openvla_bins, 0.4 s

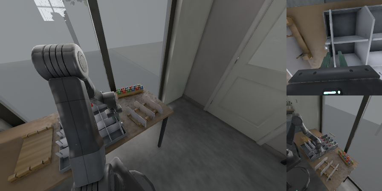R -218 192 771, 1 79 62, -83 35 -44, 25. Base. Head -49 38. Camera 702, 0 -78 -62

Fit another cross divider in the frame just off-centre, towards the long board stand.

140 87 104 128 125 126 58 128 128 128 128 128
